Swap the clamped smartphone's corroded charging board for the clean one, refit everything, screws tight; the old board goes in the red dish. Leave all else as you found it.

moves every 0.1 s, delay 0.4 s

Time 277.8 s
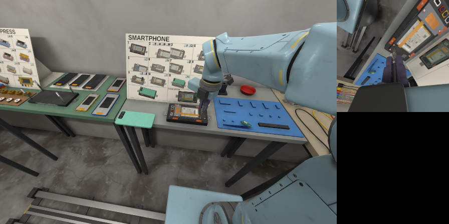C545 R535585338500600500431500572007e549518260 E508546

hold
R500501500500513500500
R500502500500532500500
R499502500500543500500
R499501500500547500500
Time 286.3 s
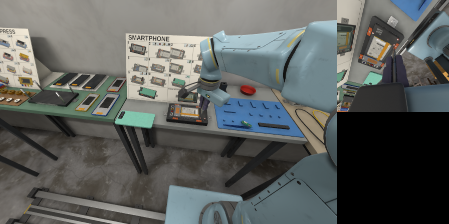C545 R534584339501600500542500409007e549518261 E508546

R501500500500549500500
R501500500500550500500
R502500500500545500500
R501502499
R500504499501500500500
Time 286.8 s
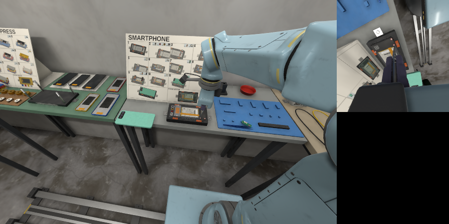C545 R535584339501600500459500409007e549518261 E508546

R499504500501488500500
R499505500500481500500
R499505501499468500500
R498505501499456500500
R498505501499452500500
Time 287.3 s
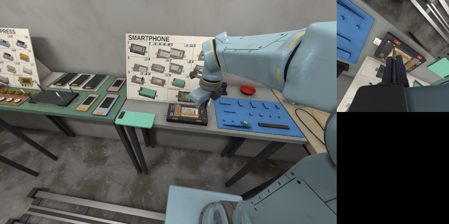C545 R535585339500600500424500435007e549518261 E508546

R498505500500450500500
R498505500500451500500
R498505500499451500500
R498505499499451500500
R499505499500451500500
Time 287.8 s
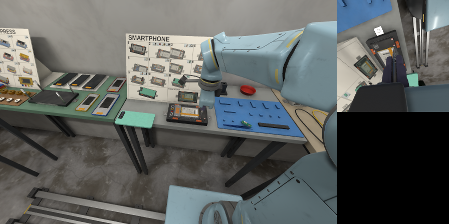C545 R534585339501600501494501400007e549518261 E508546

R499505499499450500500
R499505499499450500500
R499505498500450500500
R500505498500450500500
R500505499499451500500
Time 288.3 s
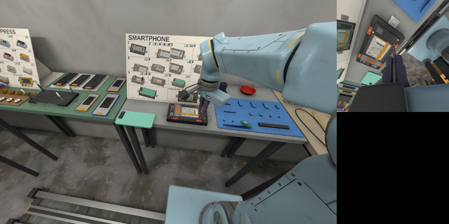C545 R534585339500600501576500435007e549518261 E508546

R500505499499450500500
R501505498500450500500
R501505499500450500500
R501505499500450500500
R502505500499450500500
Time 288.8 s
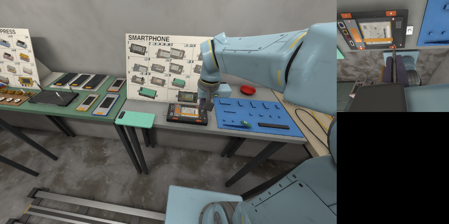C545 R533585338500600501598500521007e549518260 E508546

R502505499500451500500
R502505500500450500500
R502505500500450500500
R502505501499450500500
R501505501499450500500
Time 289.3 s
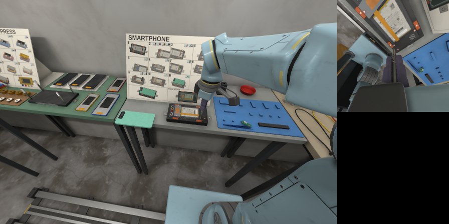C545 R534585338499600500541500591007e549518259 E508546

R501504501500453500500
R501500501500470501500
R501495501500489501500
hold
R500498500
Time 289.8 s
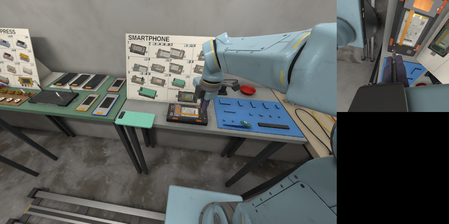C545 R535585338500600500454500589007e549518259 E508546

hold
hold
R500501499500520500500
R499502499500540500500
R498502499500547499500
R498501500500548499500
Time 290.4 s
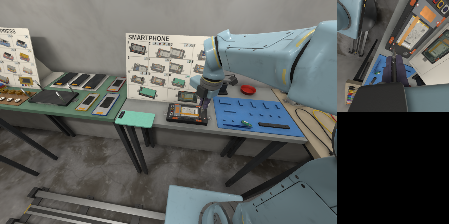C545 R535583338499600500446499584007e549518259 E508546

R499500500500548500500
R499500500500549500500
R498500501500548500500
R498501501500549500500
R499501501500548499500
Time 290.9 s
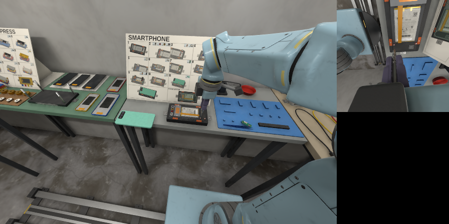C545 R534584338499600500518500598007e549518259 E508546

R499500501500548499500
R499500502500549500500
R499500501501548500500
R500500502500549500500
R501500501500549500500
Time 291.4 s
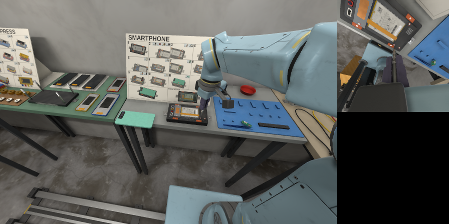C545 R534584338500600500585500553007e549518259 E508546

R501500502500549500500
R500500501500548500500
R501500502500548500500
R501500500501549500500
R501500500501549500500
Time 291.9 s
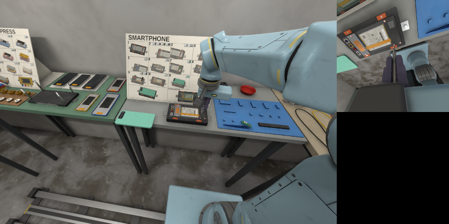C545 R534584339500600500593500464007e549518260 E508546

R501500501500549500500
R501500501500549500500
R502500500500549500500
R502500500500549500500
R502500500500549500500
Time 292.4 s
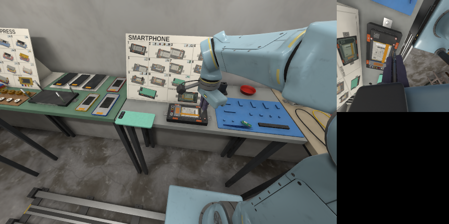C545 R534584339501600500518500402007e549518261 E508546

R501500499501548500500
R501501499501532500500
R500503500500508500500
R500504500500492500500
R500504500500484500500
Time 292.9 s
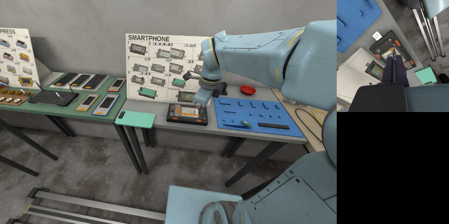C545 R535584339501600499439500421007e549518261 E508546

R499505500500474500500
R499505501499461500500
R499505500499453500500
R498505500499450500500
R499505499500450500500
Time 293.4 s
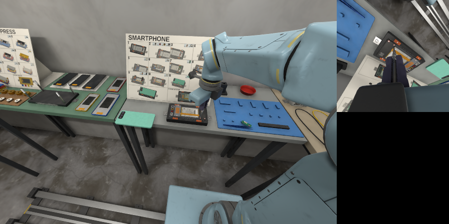C545 R535585339500600500428500431007e549518261 E508546

R499505500499450500500
R498505499499451499500
R498505499499450499500
R499505498500450500500
R499505499499450500500
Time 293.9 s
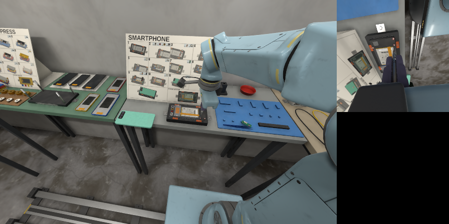C545 R534585339500600501503501400007e549518261 E508546

R499505499499451499500
R499505499499451499500
R500505498500451500500
R501505498500450501500
R501505498500451500500
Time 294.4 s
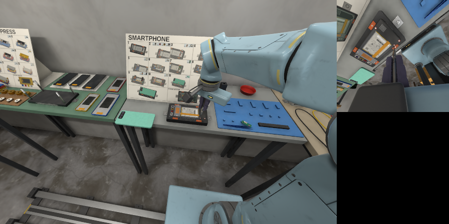C545 R533585339500600501582501442007e549518261 E508546

R501505499499451500500
R501505499499450500500
R501505499500450500500
R502505499500450500500
R502505500499451500500
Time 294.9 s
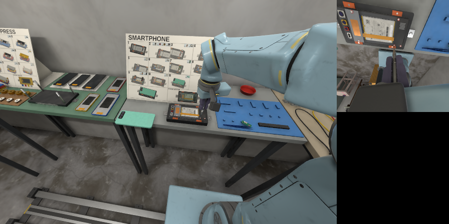C545 R533585338499600501595500530007e549518259 E508546

R502505500499451500500
R502505500500450500500
R502505500500450500500
R502505500500450500500
R501501501499464500500
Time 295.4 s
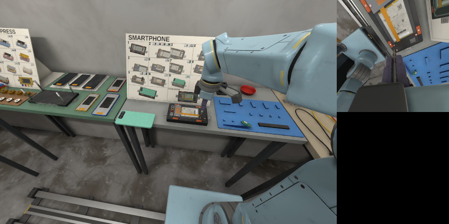C545 R534585338499600500524500597007e549518259 E508546

R500496501499483499500
R500494501
hold
hold
hold
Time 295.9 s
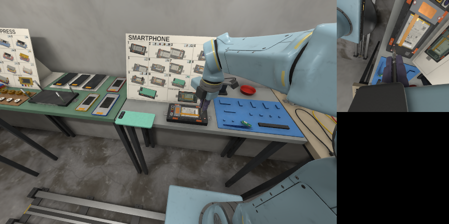C545 R535585338499600500451500587007e549518259 E508546

R499501500500520500500
R499503499500540500500
R499503499501547500500
R499501499501547500500
R499500500500547500500
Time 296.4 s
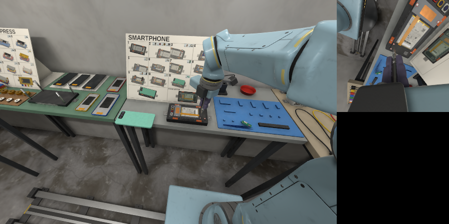C545 R535583338500600500451500587007e549518259 E508546

R499500500500547500500
R498500500500548500500
R498500501500546500500
R498501502500547499500
R499500501500548499500
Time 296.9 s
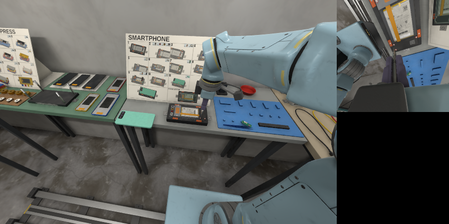C545 R534584338499600500545500589007e549518259 E508546

R500500501500547500500
R500500502500547500500
R500500502500546500500
R500500501501547500500
R500500500501548500500
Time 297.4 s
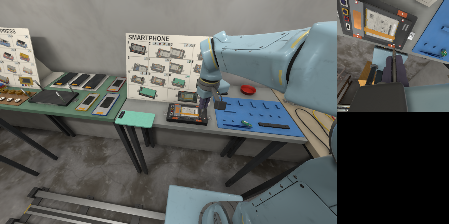C545 R533584338500600500598500520007e549518260 E508546

R500500501500549500500
R501500502500550500500
R501500502500549500500
R501500501500549500500
R501500501500549500500
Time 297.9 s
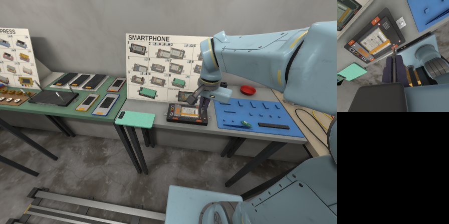C545 R533584339500600501582500442007e549518260 E508546

R502500500500548500500
R502500499501549500500
R502500499501549500500
R501500500500549500500
R501500500500550500500
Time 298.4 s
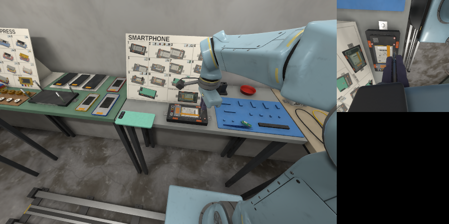C545 R534584339501600500492500400007e549518261 E508546

R501501499501544500500
R501502499501521500500
R500504500500499500500
R500504500500487500500
R500505500500480500500
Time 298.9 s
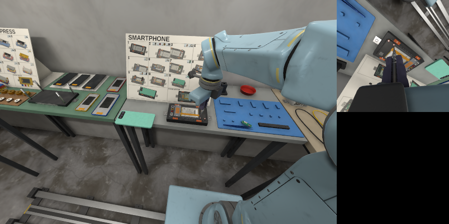C545 R535584339501600499421500439007e549518261 E508546

R499505501499467500500
R499505501499456500500
R499505501499452500500
R499505500500451500500
R498505500499450499500
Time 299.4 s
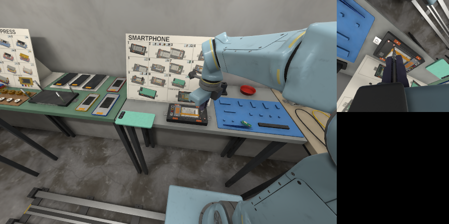C545 R535585339500600500436500424007e549518261 E508546

R498505500499450499500
R499505500499451500500
R499505499500451500500
R499505499500451500500
R499505499500450500500
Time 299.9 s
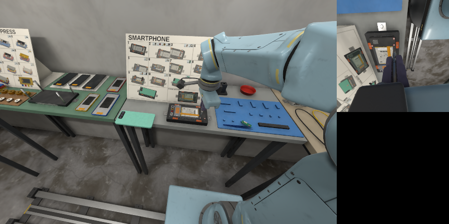C545 R534585339501600500513500401007e549518261 E508546

R500505499500450500500
R499505499500450499500
R499505498500451499500
R500505498500450500500
R501505499499450501500
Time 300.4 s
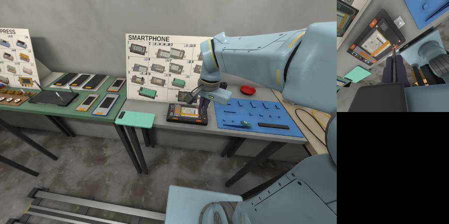C545 R534585339500600501591501459007e549518260 E508546

R501505499499450500500
R501505499500451500500
R501505499500450500500
R501505500499450500500
R501505500499451500500
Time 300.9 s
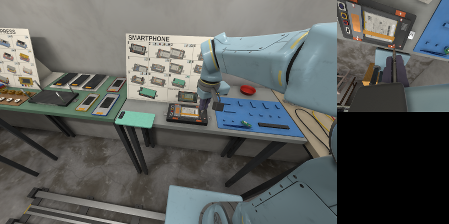C545 R534585338500600500588500548007e549518259 E508546

R502505500500450501500
R502505500500449501500
R501505501499450500500
R501504501499455500500
R501499500500473501500
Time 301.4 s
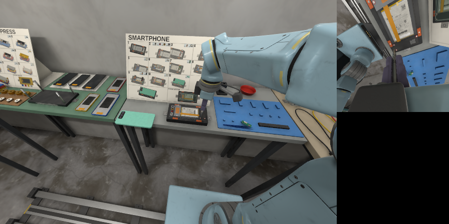C545 R534585338499600500515500599007e549518259 E508546

R500495500
R500495500
hold
hold
R499501500500520499500
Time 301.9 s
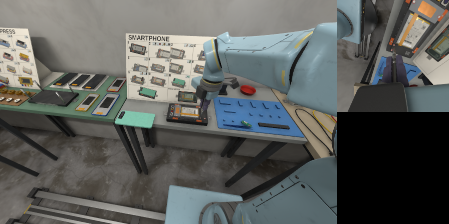C545 R535584338499600500455499590007e549518259 E508546

R498502500500540499500
R498502500500547500500
R499502500500548500500
R499501500500547500500
R499500500500548500500
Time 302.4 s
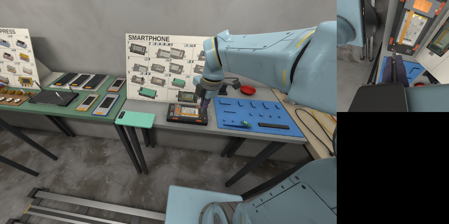C545 R535584338500600500483500599007e549518259 E508546

R499500500500547500500
R498500501500547499500
R498500501500548499500
R499500502500548500500
R500500502500548500500
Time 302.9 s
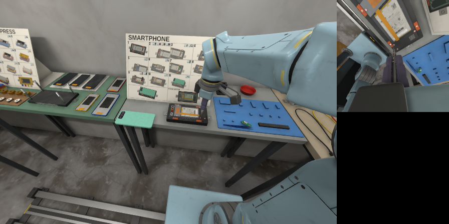C545 R534584338499600500561500580007e549518259 E508546

R500500501500547500500
R500500500501547500500
R500500502500548500500
R500500502500548500500
R501500502500548500500
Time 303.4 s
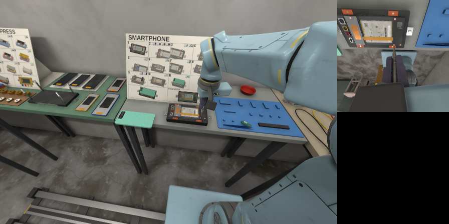C545 R533584338500600500600500492007e549518260 E508546

R501500501500547500500
R501501501500548500500
R501500500500550500500
R502500500500550500500
R502500501500549500500
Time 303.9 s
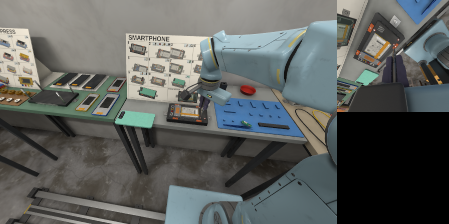C545 R534584339500600500555500416007e549518261 E508546

R501500500501549500500
R501500499501549500500
R502500499500550500500
R502500499500550500500
R501500499500546500500
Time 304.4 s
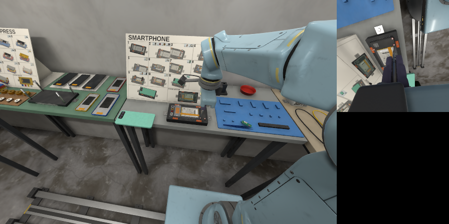C545 R534584339500600500465500406007e549518261 E508546

R500502500
R500504501500500500500
R500504500500487500500
R500505500500481500500
R499505500500469500500
